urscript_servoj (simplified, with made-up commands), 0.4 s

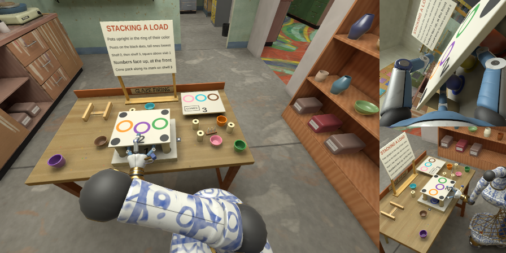R joints -79 58 -16 116 -108 84 -2, 471 340 156, 99 -1 15, 15 0 -99, 91, tips 0 -29 147, 55 33 147, -58 35 146. Torso joints 591. Base. Head -6 49. Camera 17 144 738, 66 -7 -75, -10 -99 0
servoj([-1.3738, 1.0091, -0.2743, 2.0246, -1.8899, 1.4651, -0.0419])
rq_move(91)
set_thumb([0.000, -0.029, 0.147])
set_index([0.055, 0.033, 0.147])
set_middle([-0.058, 0.035, 0.146])
set_torso([0.591])
set_base([0.000, 0.000, 0.0000])
set_head([-0.1001, 0.8492])

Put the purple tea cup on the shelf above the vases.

servoj([-1.3944, 1.0028, -0.2593, 2.0405, -1.8626, 1.4836, -0.0416])
rq_move(90)
set_thumb([0.000, -0.028, 0.147])
set_index([0.056, 0.032, 0.147])
set_middle([-0.058, 0.034, 0.146])
set_base([0.000, 0.000, -0.0001])
